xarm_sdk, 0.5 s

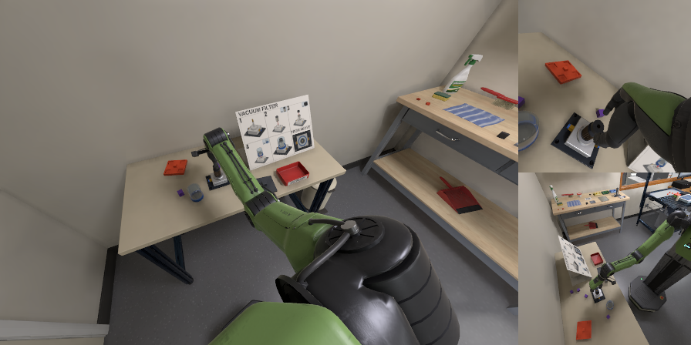R 687 -241 978, 0 0 -100, 97 -23 0, 26, tips 15 18 125, 15 75 125, 6 44 74, -10 40 66. Head -38 48. Camera 112 -49 1544, 53 -41 -74, -62 -79 0
arm.set_servo_cartesian([686.9, -241.3, 977.8, -179.9, 0.0, 76.8])
arm.set_gripper_position(229)
arm.move_thumb(14.9, 18.4, 124.5)
arm.move_index(15.2, 74.9, 125.4)
arm.move_middle(6.1, 43.5, 74.3)
arm.move_ring(-10.1, 39.8, 66.5)
head.move(-38.0, 48.0)

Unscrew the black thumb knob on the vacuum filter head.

arm.set_servo_cartesian([687.7, -242.8, 969.0, -180.1, 0.0, 76.8])
arm.set_gripper_position(228)
arm.move_thumb(15.0, 18.4, 124.5)
arm.move_index(15.0, 75.0, 125.3)
arm.move_middle(5.9, 43.7, 73.8)
arm.move_ring(-10.1, 39.8, 66.6)
head.move(-37.9, 48.0)
